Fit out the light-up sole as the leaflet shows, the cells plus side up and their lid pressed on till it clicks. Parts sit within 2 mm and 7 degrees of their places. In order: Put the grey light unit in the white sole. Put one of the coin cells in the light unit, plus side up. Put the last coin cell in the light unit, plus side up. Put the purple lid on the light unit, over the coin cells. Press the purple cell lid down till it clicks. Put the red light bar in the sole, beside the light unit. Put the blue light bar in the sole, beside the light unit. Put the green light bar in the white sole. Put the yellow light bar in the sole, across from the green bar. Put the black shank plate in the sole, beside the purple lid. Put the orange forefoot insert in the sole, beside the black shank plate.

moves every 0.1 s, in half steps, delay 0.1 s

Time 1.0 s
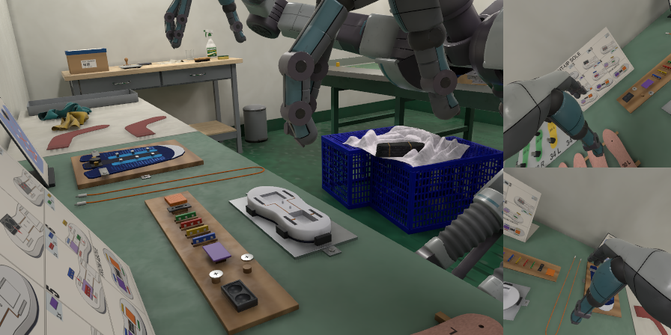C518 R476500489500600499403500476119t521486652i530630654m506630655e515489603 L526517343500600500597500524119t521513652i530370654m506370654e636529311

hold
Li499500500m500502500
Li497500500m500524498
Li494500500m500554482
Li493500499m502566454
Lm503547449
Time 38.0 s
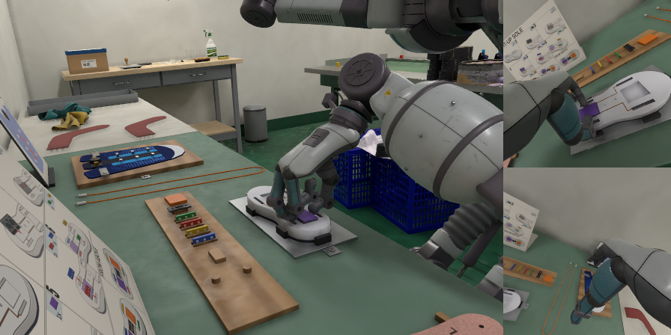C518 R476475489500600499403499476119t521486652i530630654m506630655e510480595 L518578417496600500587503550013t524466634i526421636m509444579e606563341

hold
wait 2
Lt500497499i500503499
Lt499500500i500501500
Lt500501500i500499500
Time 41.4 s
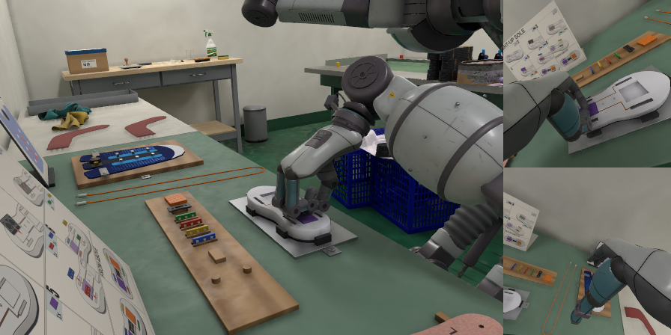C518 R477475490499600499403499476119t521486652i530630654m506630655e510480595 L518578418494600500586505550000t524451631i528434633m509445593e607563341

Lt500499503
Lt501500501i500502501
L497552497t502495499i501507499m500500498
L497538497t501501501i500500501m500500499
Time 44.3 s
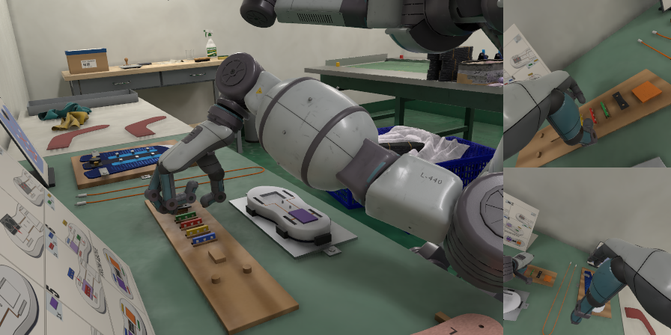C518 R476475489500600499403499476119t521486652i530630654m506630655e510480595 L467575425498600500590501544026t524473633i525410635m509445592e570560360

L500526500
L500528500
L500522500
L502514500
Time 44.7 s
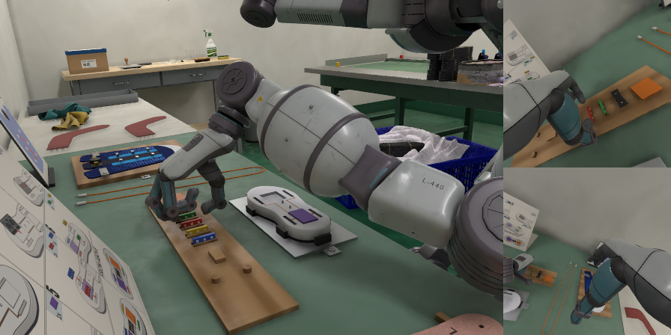C518 R476475489500600499403499476119t521486652i530630654m506630655e510480595 L467578425499600500590501544026t524473633i525410635m509445592e571562361

L502508500
L500504500
hold
hold
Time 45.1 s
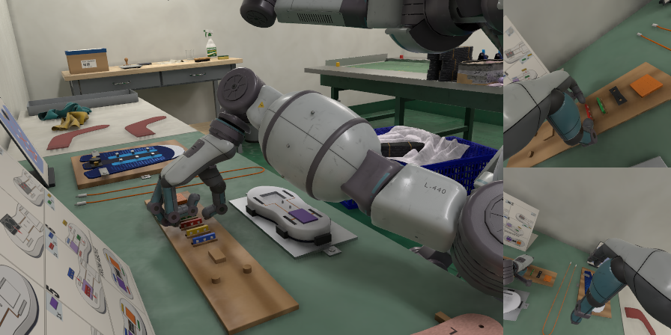C518 R476475489500600499403499476119t521486652i530630654m506630655e510480595 L467581425498600500590501544026t524473633i525410635m509445592e572562361

hold
Lt500497500i500503500
Lt500495500i500505500
hold
Lt500497500i501505500
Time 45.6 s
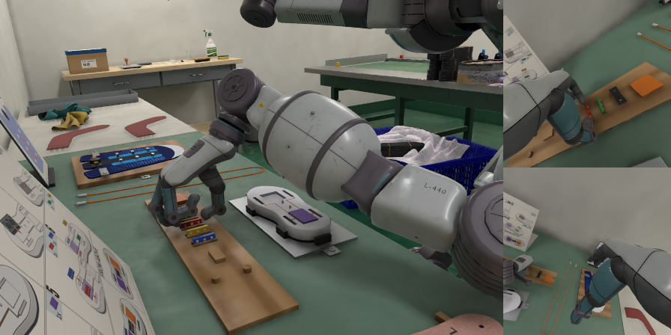C518 R476475489500600499403499476119t521486652i530630654m506630655e510480595 L467581425498600500590502544020t524470633i525414635m509445592e572562361

Li501505500
Lt500502500i500501500
Lt500497498i500504498m500500498
Lt501493497i501507497m500501496
L500494500t501491497i501507497
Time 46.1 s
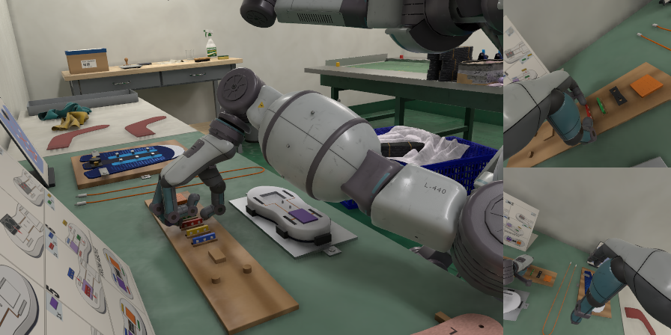C518 R476475489500600499403499476119t521486652i530630654m506630655e510480595 L467581425498600500590502544019t524470634i526417635m509445592e572562361

L500484500t501490497i502510497m500500496
L504474501500504500500m500500496
L510472500500514500500m500500496e503480480
L523472498500528500500m500500496
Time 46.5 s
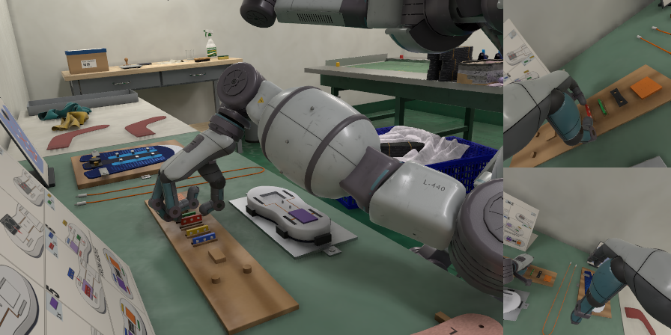C518 R476475489500600499403500476119t521486652i530630654m506630655e510480595 L468578426498600500590502543018t524469634i526416636m509446587e571562360

L543472494500542500500
L559474494500550500500m500500496
L566478492500552500500
L570486493502554499500
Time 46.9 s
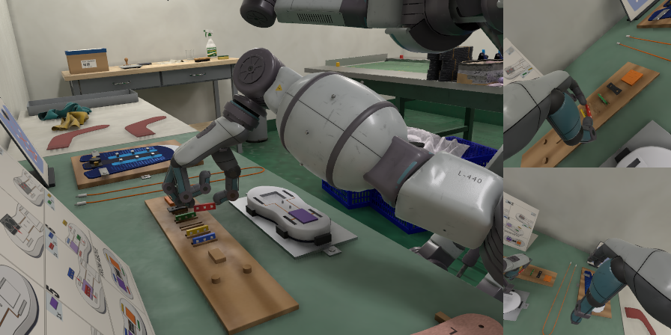C518 R476475489500600499403500476119t521486652i530630654m506630655e510479595 L476572425498600499599502517018t524469634i526416636m509446582e579557350

L569490495502554499500m500499498
L569492495502554499500e567464438
L570494493500556498500
L570496493500554498500
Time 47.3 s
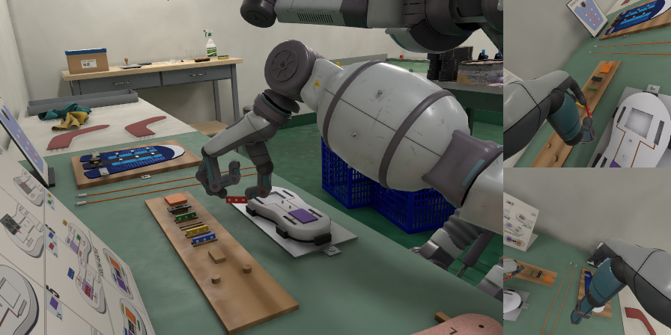C518 R476475489500600499403499476119t521486652i530630654m506630655e510480595 L489570424497600500598503483018t524469634i526416636m509445579e593551338

L571498495502554499500
L571500495502554499500
L570500493502554499500
L568504492502554499500
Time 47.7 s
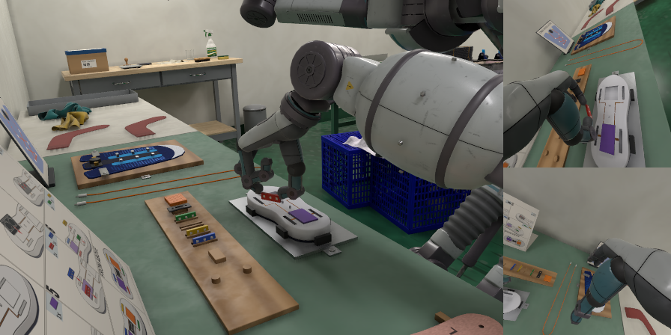C518 R476475489500600499403499476119t521486652i530630654m506630655e510480595 L505569423497600500581502442018t524469634i526416636m509445579e605543328

L567508494500554498500
L559512496500546498500
L542514496500536498500
L526516496500524498500
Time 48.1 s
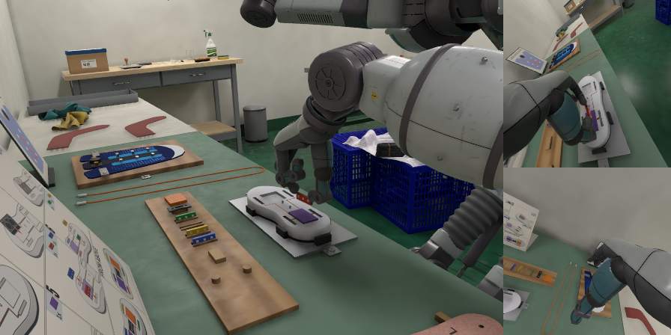C518 R476475489500600499403500476119t521486652i530630654m506630655e510480595 L519570421497600501554502416018t524469634i526416636m509445579e615538323

L511518499
L502514500
hold
hold
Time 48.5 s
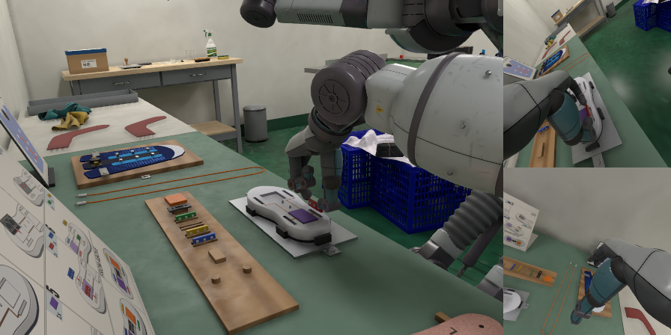C518 R476475489500600499403500476119t521486652i530630654m506630655e510480595 L523573421498600501545502411018t524469634i526416636m509445579e617538323

L500500500
hold
L500504500
L500508498502496499500
L500510498
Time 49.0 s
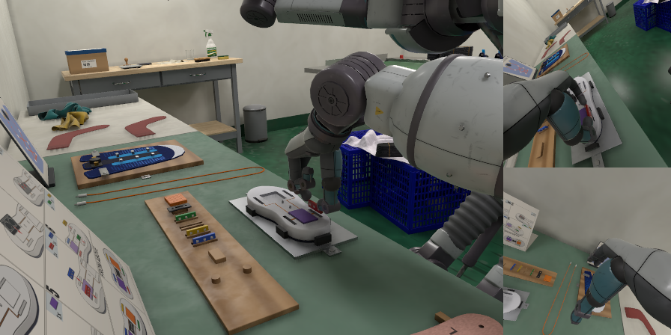C518 R476475489500600499403499476119t521486652i530630654m506630655e510480595 L523574421498600501545502411018t524469634i526416636m509445579e617538323

L500510500500498500500
L500508500
L500508500
L500508500
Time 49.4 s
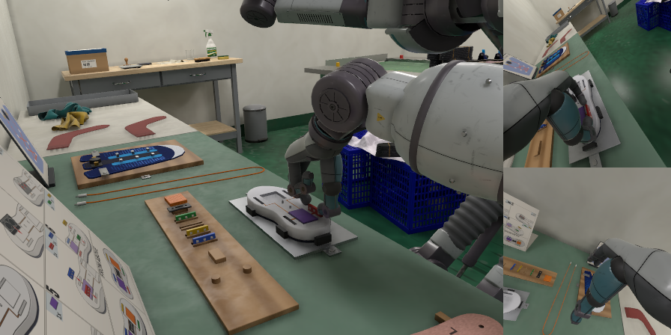C518 R476475489500600499403500476119t521486652i530630654m506630655e510480595 L523576421498600502547503412018t524469634i526416636m509445579e617538323

L500510500
L500508500
hold
hold
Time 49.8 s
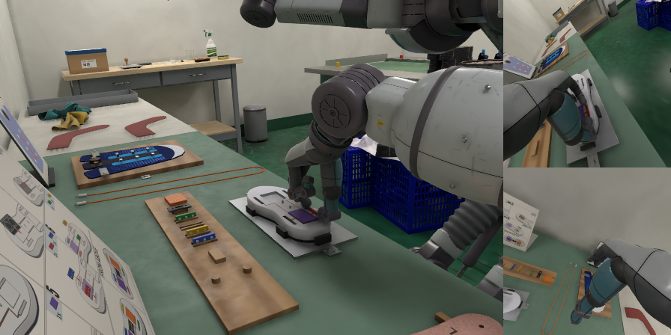C518 R476475489500600499403500476119t521486652i530630654m506630655e510480595 L523578421498600502547502412018t524469634i526416636m509445579e618539323

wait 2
Lt501495498i501505498
Lt500500499i500501500
Lt500501500i500499500
hold
L500498500t500502501i500498500
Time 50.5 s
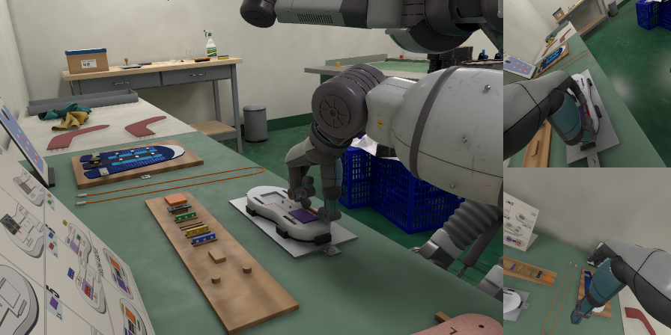C518 R476475489500600499403500476119t521486652i530630654m506630655e510480595 L523578421498600502547502412019t524470633i526416636m509445579e618539323

L500496500t500504500i499495500m500501506
L500488500i499495499m500500507
L500478500500498500500m500500507
L492476498500488500500m500500507e497486495
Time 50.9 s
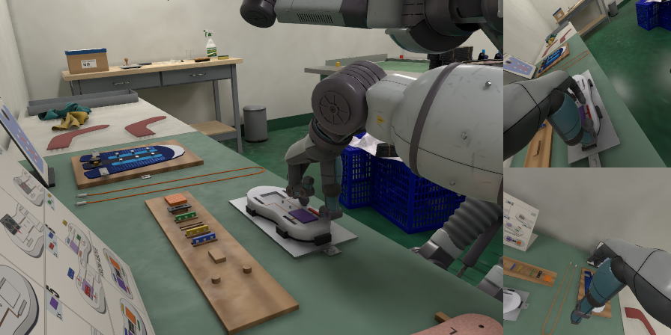C518 R476475489500600499403500476119t521486652i530630654m506630655e510480595 L523576421498600502547502412025t524473634i525411635m509445585e618539323

L483480496500478500500m500500506
L465486491500466500500m500500505
L451488488500454500500
L444490486500448500500
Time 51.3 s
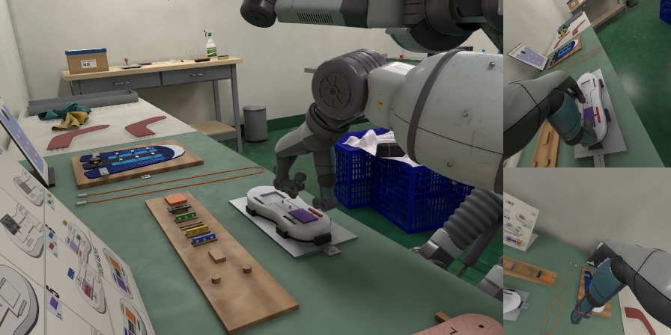C518 R476475489500600499403499476119t521486652i530630654m506630655e510479595 L517572420498600501563502423026t524474634i525410635m509445592e616537323

L441492487500448500500
L441496487500446500500
L441498487500446502500
L442498485500446502500
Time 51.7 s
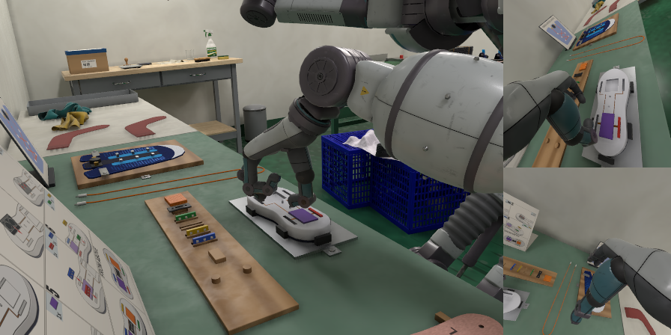C518 R476475489500600499403499476119t521486652i530630654m506630655e510479595 L505570417499600502588502453026t524474634i525410635m509445592e610541326

L442500485498446501500
L441500487498446501500
L441502487498448501500
L439504487498448501500e441524539
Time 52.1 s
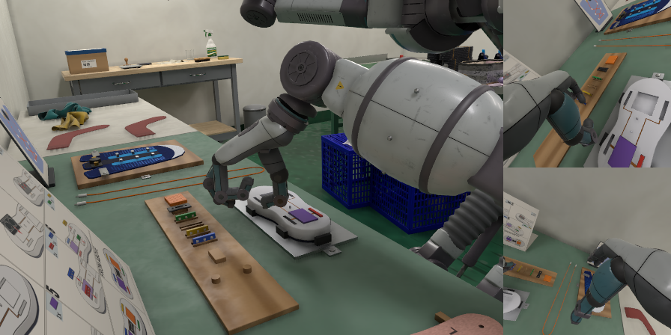C518 R476475489500600499403499476119t521486652i530630654m506630655e510479595 L493570414499600501599501490026t524474634i525410635m509445592e601548332

L441504487498446500500e438522542
L444508486498446500500e439522547
L445510488498450501500
L459514492498460501500
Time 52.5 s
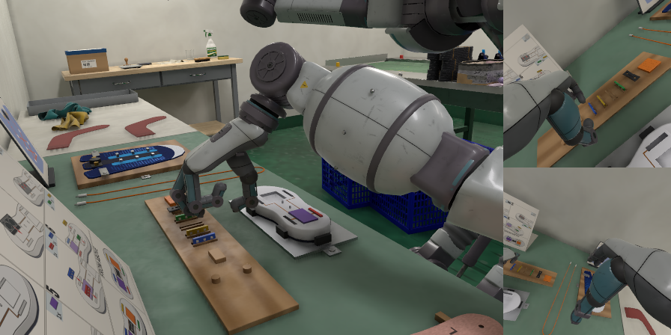C518 R476475489500600499403499476119t521486652i530630654m506630655e510479595 L480571411499600501596501529026t524474634i525410635m509445592e588553341

L473514493498470500500
L486516497498484500500
L496516499
hold
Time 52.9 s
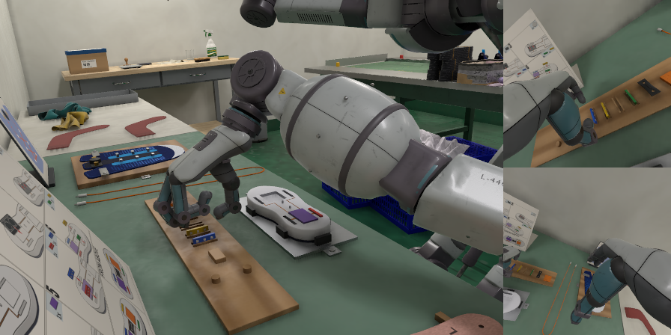C518 R476475489500600499403500476119t521486652i530630654m506630655e510479595 L475574410499600501589501545026t524474634i525410635m509445592e582556348

L500504500
hold
hold
L500512500
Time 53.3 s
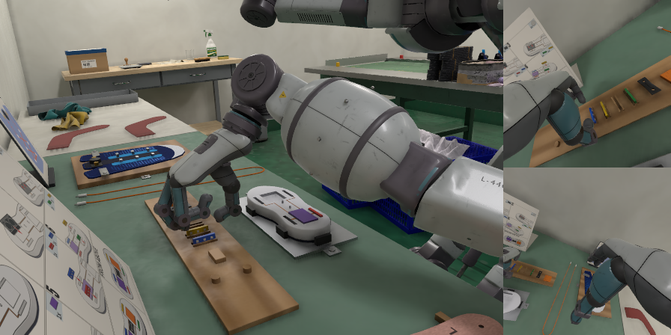C518 R476475489500600499403499476119t521486652i530630654m506630655e510479595 L475575410499600500589501545026t524474634i525410635m509445592e582557348

L502524499498500501500
L502528499
L500520500
L498512500
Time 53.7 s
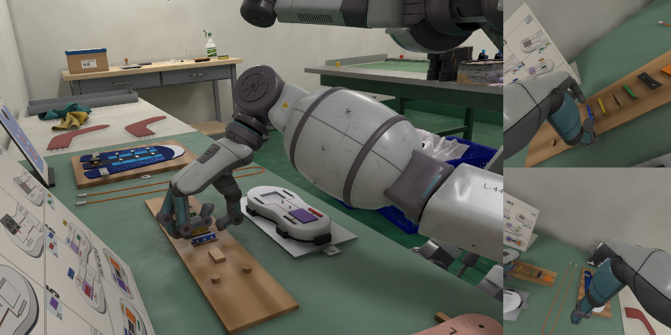C518 R476475489500600499403500476119t521486652i530630654m506630655e510479595 L475580409498600499589502545026t524474634i525410635m509445592e583558348

L500508500
hold
L500502500
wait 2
Lt500498500i500502500
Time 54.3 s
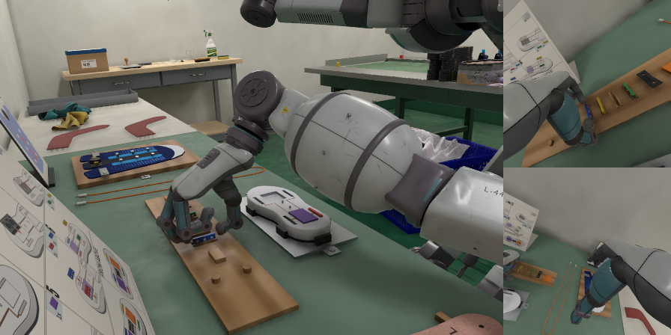C518 R476475489500600499403499476119t521486652i530630654m506630655e510479595 L475581409498600499589502545026t524474634i525410635m509445592e584559349

Lt500494499i500505500
hold
Lt500496500i501505500
Li501505500
Lt500501500i500502500
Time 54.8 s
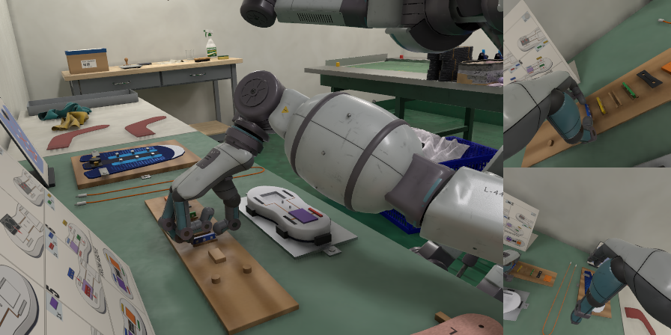C518 R476475489500600499403499476119t521486652i530630654m506630655e510479595 L475581410498600499589502545019t524469633i525415635m509445592e584559349

L500500500t500499499i500502499m500500498
L500490500t500496498i500505498m500501496
L500478500t501495499i501505499e493488494
L502474500500510500500t500495498m500500496e498482485
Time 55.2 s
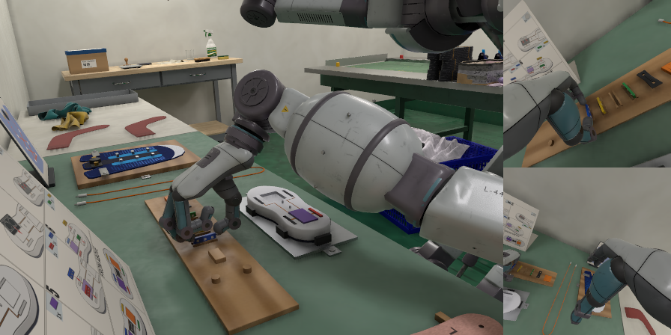C518 R476475489500600499403500476119t521486652i530630654m506630655e510479595 L475580410498600499589502545018t524469633i525416635m509446590e584559349

L508476502500522500500t500494498i501507498m500500496e510480478
L520476503500536500500t500493497m500500496e527478467
L530472503502546500500i501508497m500500497e540472456
L538478505502552500500t501492497i502509496m500499497e549470452
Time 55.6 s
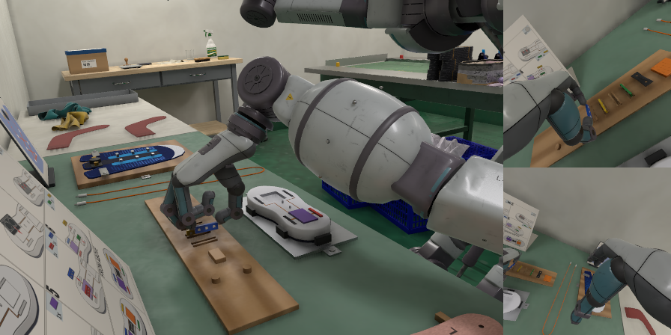C518 R476475489500600499403500476119t521486652i530630654m506630655e510479595 L477575410498600499595502531018t524469633i525416636m509446585e586555344

L542482506502554500500
L546486507502554499500t501491497i502510496m500499497
L546490505502554499500
L546492505502554500500t501490497i501511496m500500498
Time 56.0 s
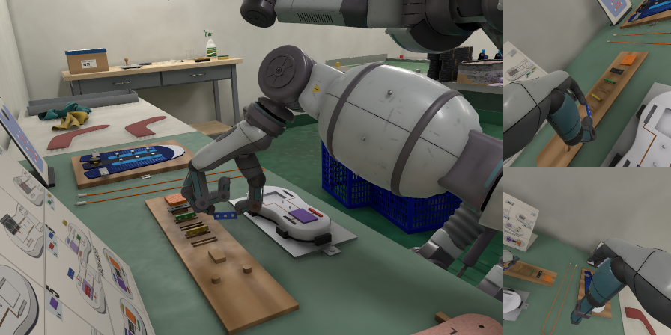C518 R476475489500600499403499476119t521486652i530630654m506630655e510480595 L484571411497600499600503498018t524469633i526416636m509445582e596548335

L548494506502554500500
L548496508502554499500m500500498
L548498508502554499500
L546502507502554499500
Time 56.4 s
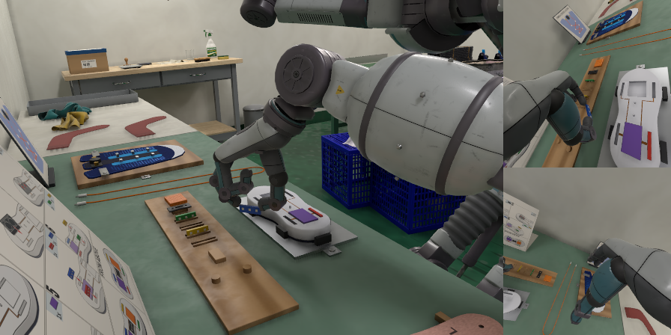C518 R476475489500600499403499476119t521486652i530630654m506630655e510480595 L496569413497600500589503455018t524469634i525416636m509445580e605542328

L546504507502554499500
L546504507500554498500
L544506507500552498500e509484490
L534510504500542498500
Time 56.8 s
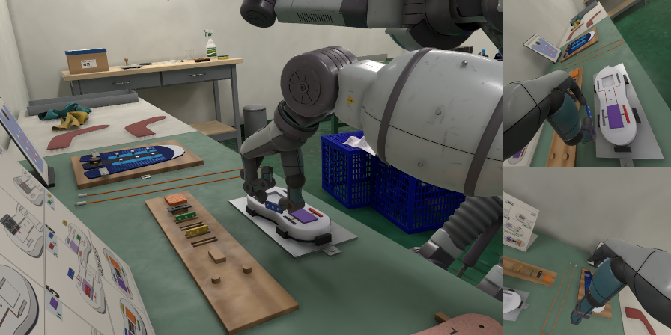C518 R476475489500600499403500476119t521486652i530630654m506630655e510480595 L505570414497600501565503424018t524469634i525416636m509445579e610538325

L522512503500530498500
L512516503500516498500
L504516501
L500510500
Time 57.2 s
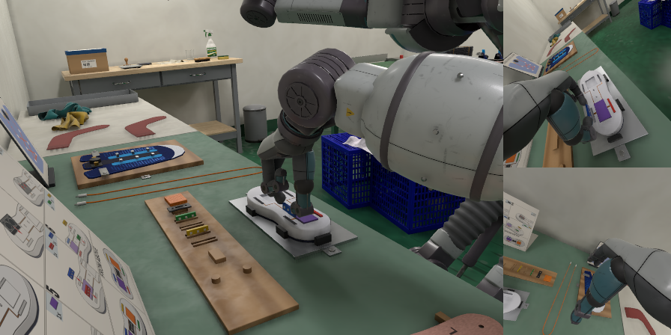C518 R476475489500600499403499476119t521486652i530630654m506630655e510480595 L511572415497600502546503411018t524469634i525416636m509445579e611537324

hold
hold
L500506500500498498500
L498512501
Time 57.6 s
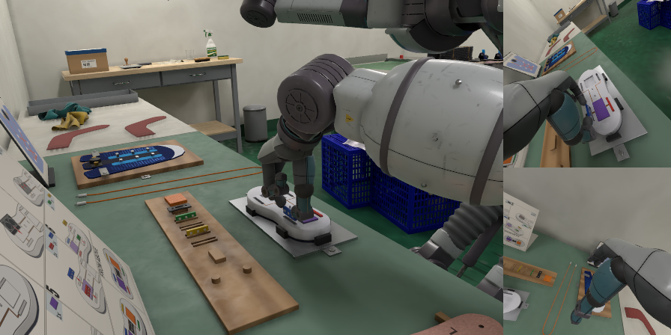C518 R476475489500600499403499476119t521486652i530630654m506630655e510480595 L511574415498600502546503411018t524469634i525416636m509445579e611538324

L498512501
L500510500
L500508500
L500508500
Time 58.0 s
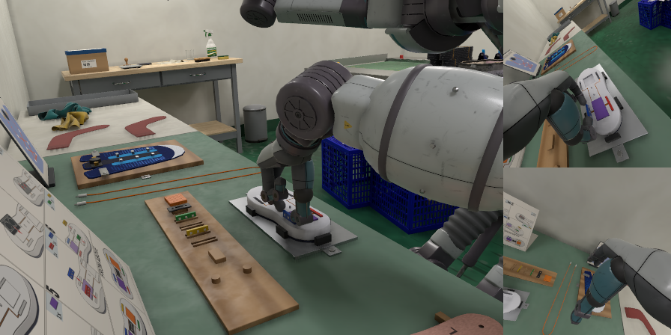C518 R476475489500600499403500476119t521486652i530630654m506630655e510480595 L510576415499600502546503411018t524469634i525416636m509445579e611539325

L500510500
L500510500
L500506500
hold
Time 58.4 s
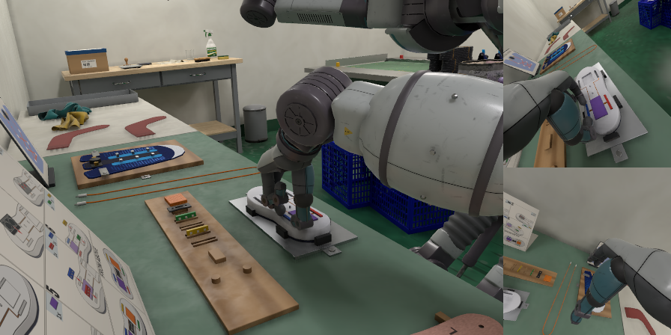C518 R476475489500600499403500476119t521486652i530630654m506630655e510480595 L510578416499600502547503412018t524469634i525417636m509445579e611539325

hold
Lt501494498i501505498
L500502500500498500500t500501500i500501500
Li500499500
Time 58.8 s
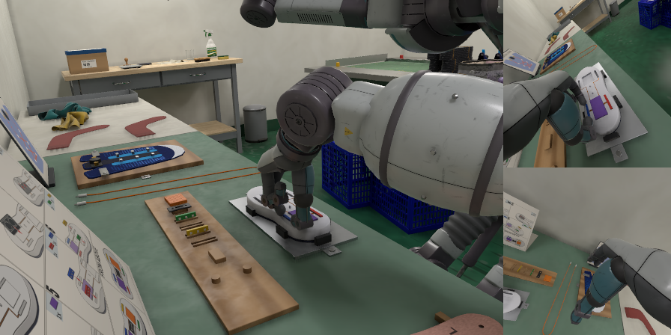C518 R476475489500600499403499476119t521486652i530630654m506630655e510480595 L510578415499600502547503412018t524469634i525416636m509445579e611539325

L500500500t500501500
Lt500501500i500498500
L500496500t500502500i500498500
L500486500t500505500i499494500m500500501
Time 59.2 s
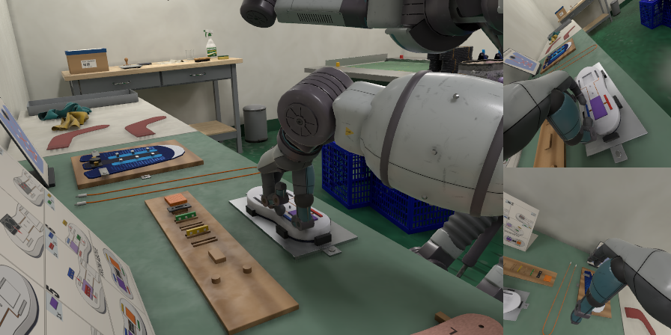C518 R476475489500600499403500476119t521486652i530630654m506630655e510480595 L510578416499600502547503412020t524470634i525415636m509445579e611539325

L498478500500498500500t500503500m500501507
L491476504500488500500m500500507
L479480509500476500500i500499499m500500507
L461484515500462500500t500499499m500500507
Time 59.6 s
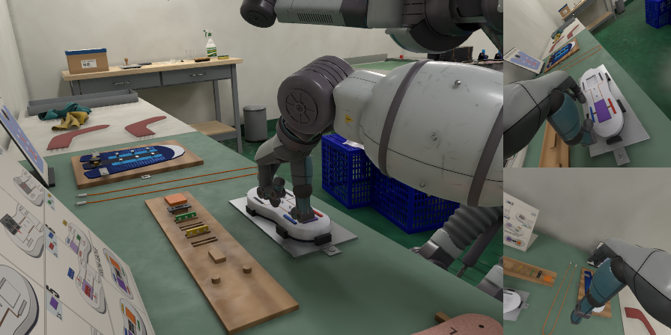C518 R476475489500600499403499476119t521486652i530630654m506630655e510480595 L510574416499600502551503414026t524474634i525410636m509446584e610539325

L446486519500450500500m500501506
L436488525500442500500m500500504
L434492527500438500500m500500502
L436496527500438502500
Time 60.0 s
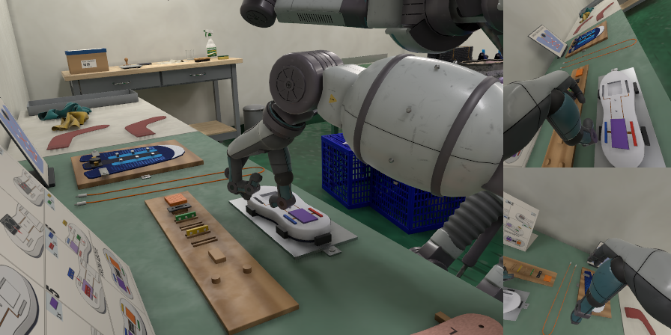C518 R476475489500600499403499476119t521486652i530630654m506630655e510479595 L498571420499600502580502440025t524473633i525410635m509446592e603542328

L434498527500440502500i500501500
L434498527498440501500e427532554
L434500527498438501500e420530563
L434502527498438501500e421530571
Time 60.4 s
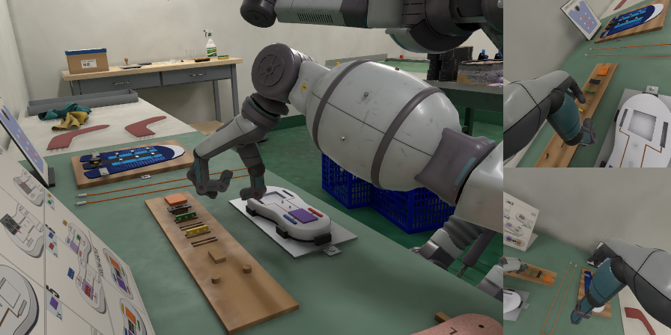C518 R476475489500600499403499476119t521486652i530630654m506630655e510479595 L485570425499600502597501475025t524473633i525410635m509446592e589549338

L434504527498440501500e419528577
L436506527498440501500e420524581
L440510526496444501500
L452512519496454501500
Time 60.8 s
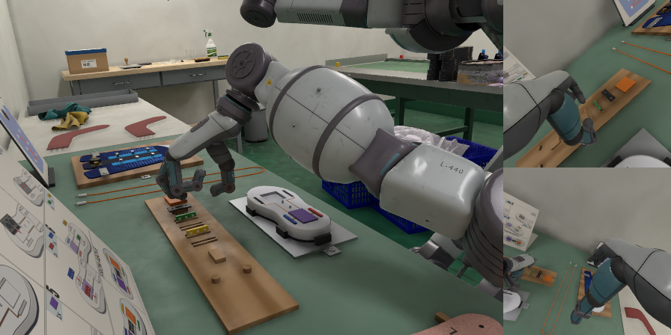C518 R476475489500600499403500476119t521486652i530630654m506630655e510479595 L470571431499600502597501525025t524473633i525411635m509446592e572555354

L468514513498466501500
L484518506498482500500
L495516503498494500500
L500512500
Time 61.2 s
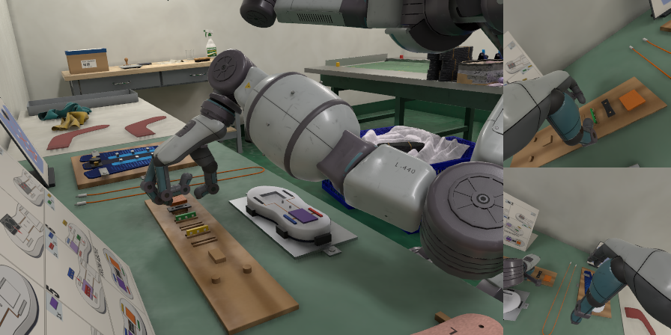C518 R476475489500600499403500476119t521486652i530630654m506630655e510479595 L464574433499600500590501544025t524473633i525411635m509446592e564558365

hold
hold
hold
L500512498
L500524498
